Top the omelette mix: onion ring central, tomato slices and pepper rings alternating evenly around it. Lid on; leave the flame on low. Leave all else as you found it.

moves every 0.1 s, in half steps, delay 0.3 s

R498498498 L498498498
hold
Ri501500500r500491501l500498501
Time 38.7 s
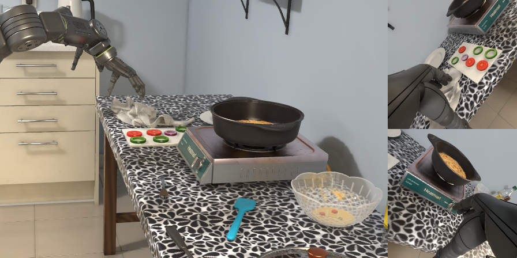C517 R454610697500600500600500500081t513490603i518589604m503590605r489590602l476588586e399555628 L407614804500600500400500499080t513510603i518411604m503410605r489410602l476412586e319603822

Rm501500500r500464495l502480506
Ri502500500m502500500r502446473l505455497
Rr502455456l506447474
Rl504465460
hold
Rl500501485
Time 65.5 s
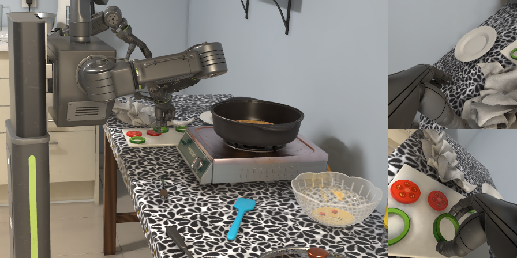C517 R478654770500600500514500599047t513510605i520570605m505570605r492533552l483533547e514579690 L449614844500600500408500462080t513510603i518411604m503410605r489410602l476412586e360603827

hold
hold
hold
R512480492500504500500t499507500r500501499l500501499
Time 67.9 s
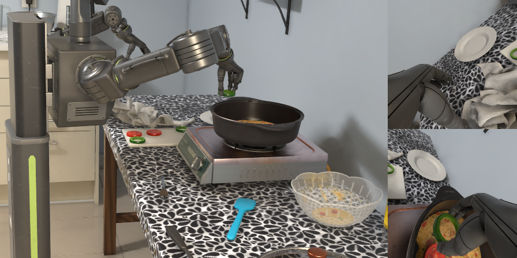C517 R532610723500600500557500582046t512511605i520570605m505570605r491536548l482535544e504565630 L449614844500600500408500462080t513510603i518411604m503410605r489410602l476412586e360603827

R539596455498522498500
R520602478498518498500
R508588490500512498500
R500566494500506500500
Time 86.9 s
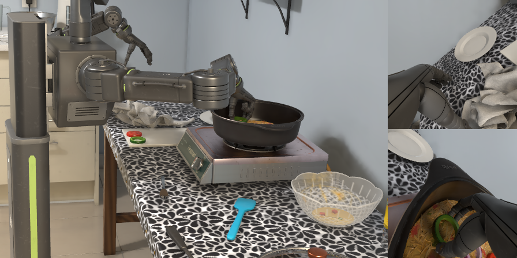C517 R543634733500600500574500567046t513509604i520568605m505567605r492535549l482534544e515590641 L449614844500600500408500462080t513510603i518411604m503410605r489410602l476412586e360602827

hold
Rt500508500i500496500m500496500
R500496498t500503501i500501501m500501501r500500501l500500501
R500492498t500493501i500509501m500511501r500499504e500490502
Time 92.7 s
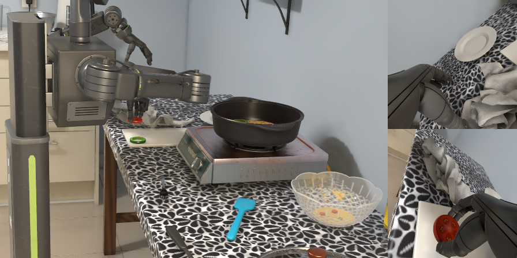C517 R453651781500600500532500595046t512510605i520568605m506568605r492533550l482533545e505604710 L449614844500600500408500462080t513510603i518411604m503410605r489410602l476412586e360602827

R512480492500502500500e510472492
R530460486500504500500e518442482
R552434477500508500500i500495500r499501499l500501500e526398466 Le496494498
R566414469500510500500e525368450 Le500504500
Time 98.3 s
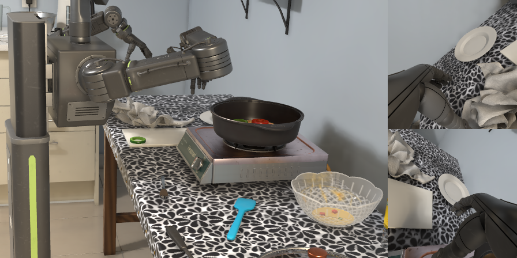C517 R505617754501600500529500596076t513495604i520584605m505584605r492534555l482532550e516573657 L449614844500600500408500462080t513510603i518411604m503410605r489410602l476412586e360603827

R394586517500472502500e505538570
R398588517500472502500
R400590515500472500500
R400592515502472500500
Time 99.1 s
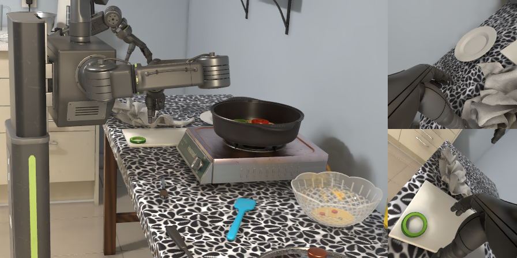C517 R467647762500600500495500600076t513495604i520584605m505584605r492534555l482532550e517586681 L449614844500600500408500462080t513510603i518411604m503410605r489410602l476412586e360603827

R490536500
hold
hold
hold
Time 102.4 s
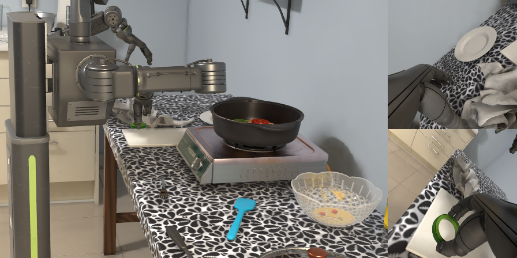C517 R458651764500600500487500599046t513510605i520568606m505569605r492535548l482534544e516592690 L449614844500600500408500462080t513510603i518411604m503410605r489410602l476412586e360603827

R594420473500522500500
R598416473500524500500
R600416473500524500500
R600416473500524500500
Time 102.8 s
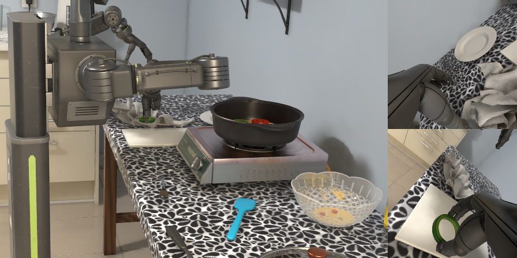C517 R468644761500600500494500600046t513510605i520568606m505569605r492535548l482534544e518586681 L449614844500600500408500462080t513510603i518411604m503410605r489410602l476412586e360603827

R600414473500524500500
R600414471500524500500
R602418471500524498500e485466444
R604426467500524498500
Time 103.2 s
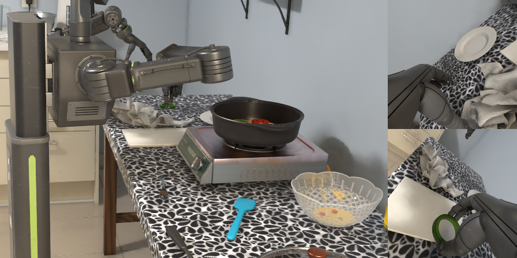C517 R485629757499600500509500600046t513510605i520568606m505569605r492535548l482534544e518577666 L449614844500600500408500462080t513510603i518411604m503410605r489410602l476412586e360603827

R608434465500524500500
R613446459500524500500
R619464454500526500500
R621478450500526498500
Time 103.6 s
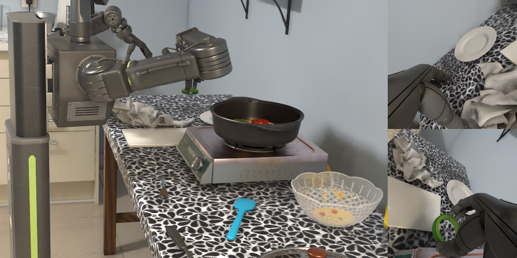C517 R504614752500600501523499597046t513510605i520568606m505569605r492535548l482534544e515572655 L449614844500600500408500462080t513510603i518411604m503410605r489410602l476412586e360603827

R621490446500526498500
R621496444498524498500e496510474
R621500444498524498500e498510480
R621502444500524498500e500510488
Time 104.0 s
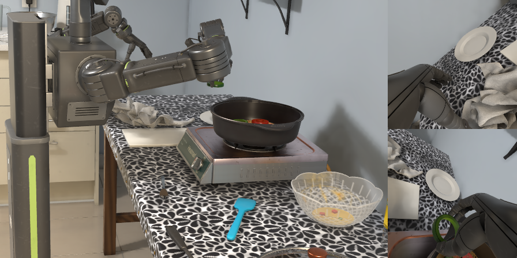C517 R525607744499600501538500592046t513510605i520568606m505569605r492535548l482534544e514572647 L449614844500600500408500462080t513510603i518411604m503410605r489410602l476412586e360603827

R621504446500524498500e502512494
R619510446500524498500e504512502
R607534453500526498500
R591564459500528498500
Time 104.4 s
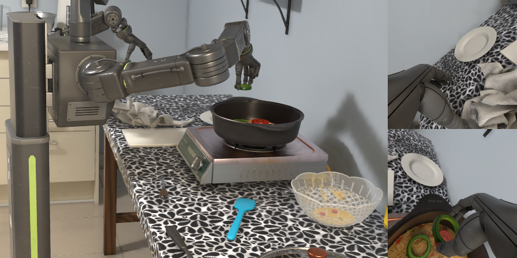C517 R546606734499600501551500586046t513510605i520568606m505569605r492535548l482534544e513574643 L449614844500600500408500462080t513510603i518411604m503410605r489410602l476412586e360603827

R562594471498528498500
R536610484498526498500
R514606494500520498500
R504588498500512498500
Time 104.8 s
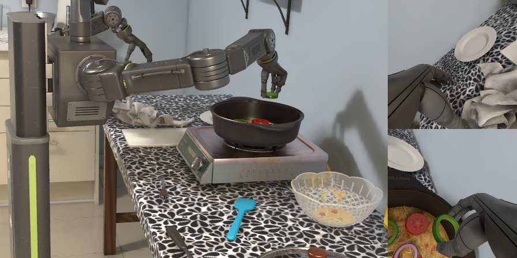C517 R564609726499600501562500578046t513510605i520568606m505569605r492535548l482534544e514578643 L449614844500600500408500462080t513510603i518411604m503410605r489410602l476412586e360603827

R500564498500506500500
R498544498
R498524500
R498510500
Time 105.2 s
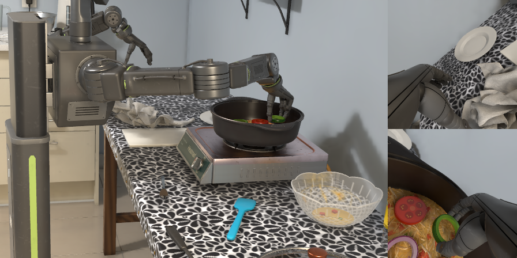C517 R571629723500600500573500568046t513510605i520568606m505569605r492535548l482534544e515584643 L449614844500600500408500462080t513510603i518411604m503410605r489410602l476412586e360603827

hold
hold
R498498498t501506500i500497500m500498500
R498496498t500498500i500505500m500504500r500499503l500500501
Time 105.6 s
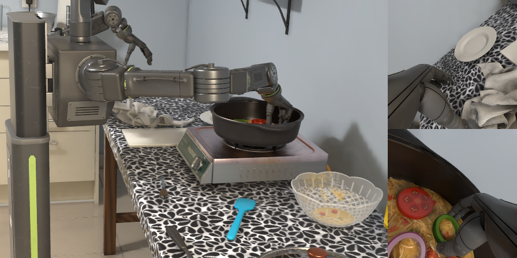C517 R571635724499600500574500567046t512510605i520568606m505569605r492535548l482534544e516587643 L449614844500600500408500462080t513510603i518411604m503410605r489410602l476412586e360603827

R498488498t500488500i500513500m500512500l501499505
R498480498t500485500i500515500m500513500r500499506l500499504
R500462498t500486499m500511499
R500442496500502498500t500493499m500505499r500499504l500500501
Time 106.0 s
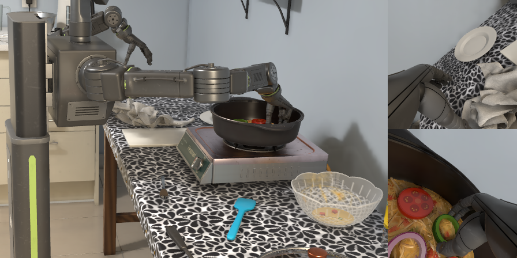C517 R571635724499600500574500567049t512510605i520570606m505571605r492535549l482534544e516587643 L449614844500600500408500462080t513510603i518411604m503410605r489410602l476412586e360603827

R504412492500512500500m500502500r500500502l500500501e494458504
R510392482500524500500
R527394458500534500500l500500501
R545412431500538500500l501499501
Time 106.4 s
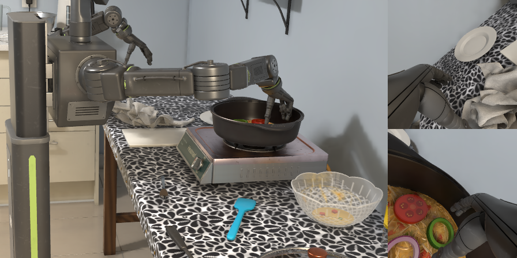C517 R571627723500600500575500567077t512495604i520584606m505584605r492534555l482533548e515585643 L449614844500600500408500462080t513510603i518411604m503410605r489410602l476412586e360603827

R563440409500538500500
R573460397500536500500
R577470391500534500500
R577472389500534498500t500501500
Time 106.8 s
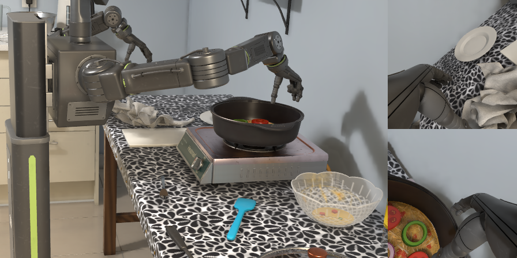C517 R577610715499600500586500550077t512494604i520584606m505584605r492534555l482533550e514576642 L448614844500600500408500462080t513510603i518411604m503410605r489410602l476412586e360603827

R575472389500534498500
R575472391498536498500
R573478395498536500500
R567488403498534500500
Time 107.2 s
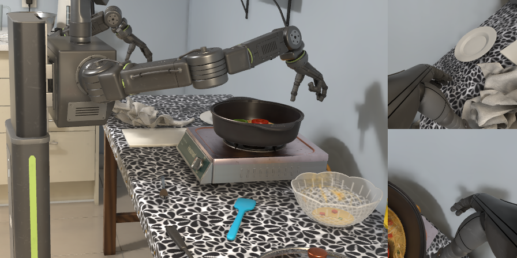C517 R590604696499600501595500531077t512495604i520584606m505584605r492534555l483533550e512575640 L449614844500600500408500462080t513510603i518411604m503410605r489410602l476412586e360603827

R547510429498524498500
R527528460
R510528484
hold
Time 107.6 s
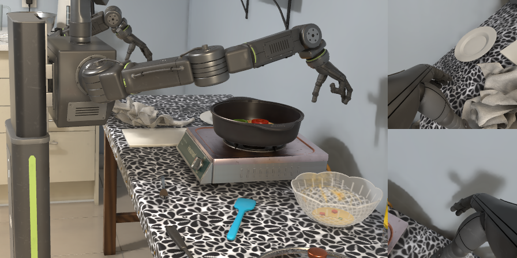C517 R601601680499600501599501512076t512495604i520584606m505584605r492534555l483533550e513575643 L449614844500600500408500462080t513510603i518411604m503410605r489410602l476412586e360603827

R498504498
hold
hold
B499497498
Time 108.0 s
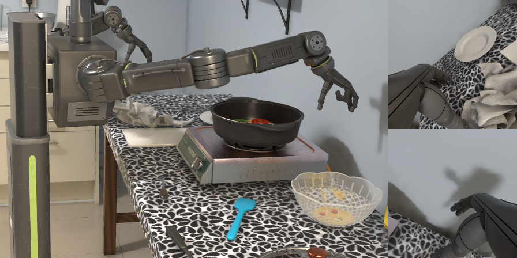C517 R605605675500600500600500507076t512495604i520584606m505584605r492534555l483533550e514576644 L449614843500600500408500462080t513510603i518411604m503410605r489410602l476412586e360603827

B495490493
B489479485
B483468478
B478458471
B474450466
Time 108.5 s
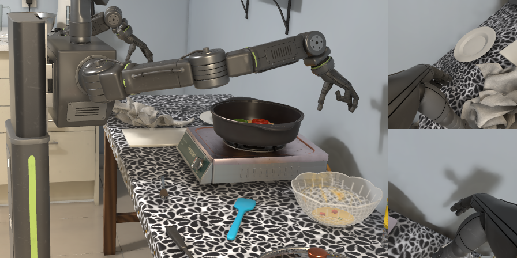C517 R605605673500600500600500506076t512495604i520584606m505584605r492534555l483533550e513576641 L450615842500600499407500463080t513510603i518411604m503410605r489410602l476412586e361603826

B471445462
B470443460
B470443459
B470445460
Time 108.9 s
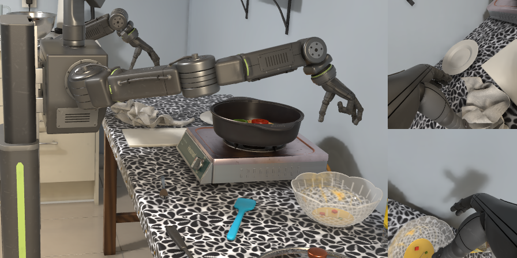C517 R599605637500600500600500498076t512495604i520584606m505584605r492534555l483533550e505577613 L458614819500600500405500470080t513510603i518411604m503410605r489410602l476412586e369603810

B472448464
B476454468
B481463474
B486473480
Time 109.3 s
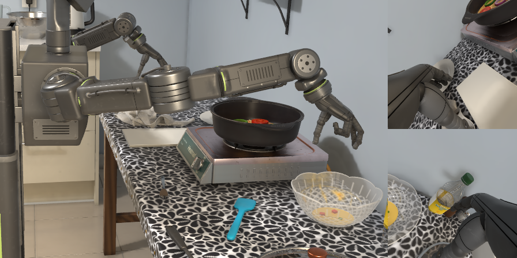C517 R586605587500600500599500486076t512495604i520584606m505584605r492534555l483533550e490576575 L468614784500600500402500482080t513510603i518411604m503410605r489410602l476412586e378603787

B492483488
hold
hold
hold
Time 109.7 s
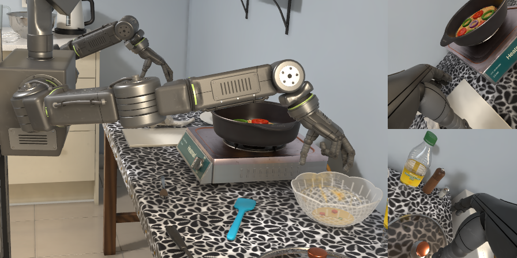C517 R574605554500600501598500478076t512495604i520584606m505584605r492534555l483533550e478577551 L472613760500600500401500490080t513510603i518411604m503410605r489410602l476412586e382603770

hold
hold
hold
hold
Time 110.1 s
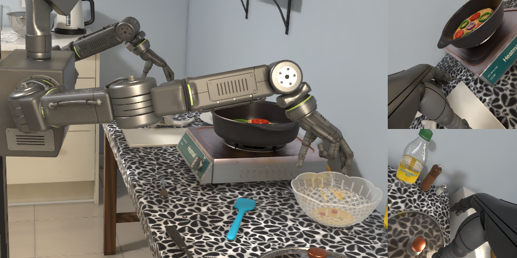C517 R573605552500600500597500478076t512495604i520584606m505584605r492534555l483533550e476577548 L473614759500600500400500490080t513510603i518411604m503410605r489410602l476412586e383603769

hold
hold
hold
R498518496t500498500i500501500m500501500
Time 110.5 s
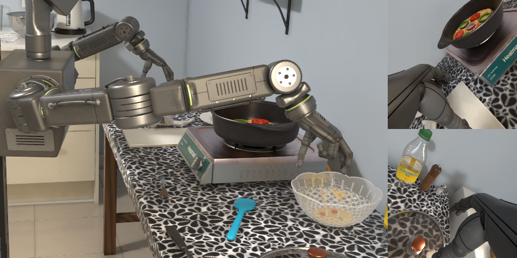C517 R572605552500600500597500478076t512495604i520584606m505584605r492534555l483533550e476577548 L472614758500600500400500491080t513510603i518411604m503410605r489410602l476412586e383603769

R500542492t500497500i500503500m500503500
R504574488
R506594486500502500500
R506608486
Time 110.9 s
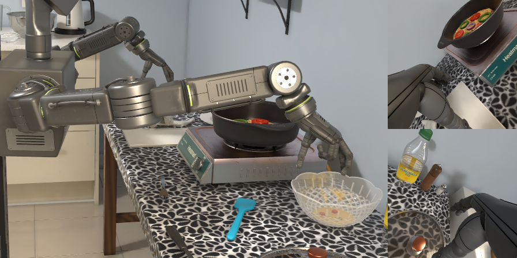C517 R572607552500600500597500478078t512494604i520585606m505584605r492534555l483533550e476577548 L472614759500600500400500491080t513510603i518411604m503410605r489410602l476412586e383603769

R504614486
R504612486500502500500
R502602488
R502580492
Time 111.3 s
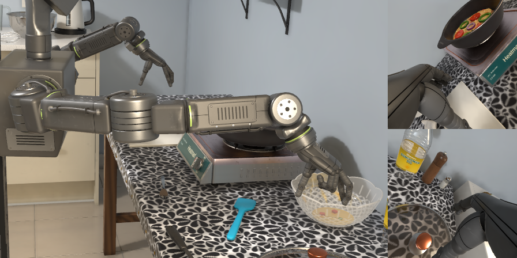C517 R574621550500600500597500477081t512492604i520585606m506587605r492534555l483533550e476583546 L472614759500600500400500491080t513510603i518411604m503410605r489410602l476412586e383603769

R500556496
R498530500
hold
hold
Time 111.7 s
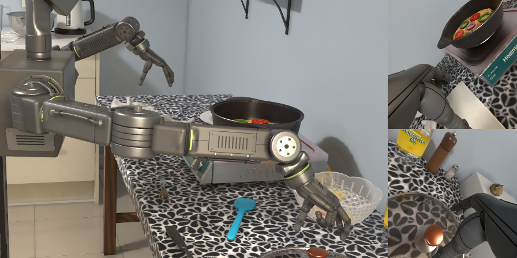C517 R575641547500600500597500476081t512492604i520585606m506587605r492534555l483533550e477591546 L472614759500600500400500491080t513510603i518411604m503410605r489410602l476412586e383603769

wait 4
R498496500
hold
hold
hold
